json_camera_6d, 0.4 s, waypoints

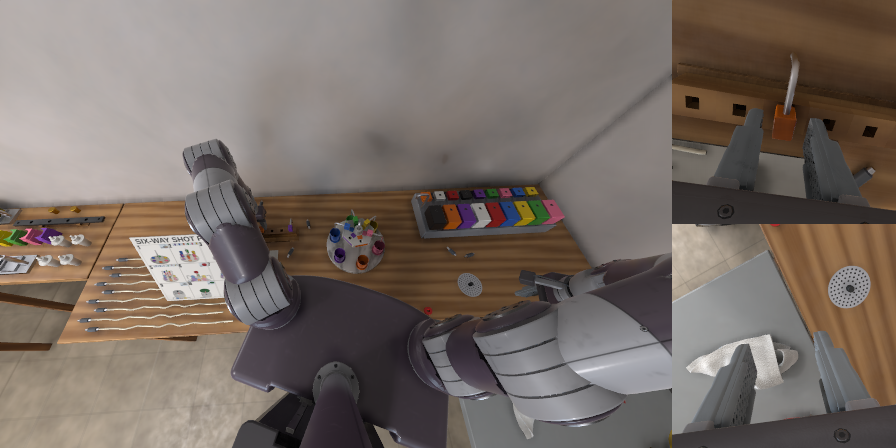R 479 206 565, 0 49 87, 21 -85 47, 48. L -326 10 956, 0 49 87, 100 -5 2, 35. Base. Camera 922, 0 -49 -87
{"right": {"position": [0.479, 0.206, 0.565], "rotation": [-0.977, -0.186, 0.102, 0.212, -0.854, 0.475], "gripper": 0.048}, "left": {"position": [-0.326, 0.010, 0.956], "rotation": [-0.056, -0.869, 0.492, 0.998, -0.051, 0.025], "gripper": 0.035}, "base": [0.000, 0.000, 0.000]}

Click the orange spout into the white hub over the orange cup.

{"right": {"position": [0.479, 0.206, 0.565], "rotation": [-0.977, -0.186, 0.102, 0.212, -0.854, 0.475], "gripper": 0.048}, "left": {"position": [-0.325, 0.021, 0.975], "rotation": [-0.056, -0.870, 0.489, 0.998, -0.050, 0.026], "gripper": 0.035}, "base": [0.000, 0.000, 0.000]}
